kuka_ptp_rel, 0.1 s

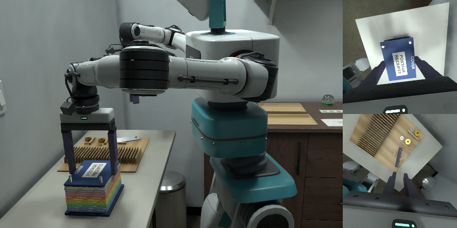R joints 121 80 -104 132 105 -99 37, 310 -319 164, 0 0 -100, 27 -96 0, 26. L joints 103 32 -105 102 100 -81 -38, 448 125 93, -1 0 -100, 96 -27 -1, 104. Torso joints 374. Base. Camera 360 1019 505, -14 -95 -29, -99 15 -3

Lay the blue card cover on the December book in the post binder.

L: GRIP(122.1)
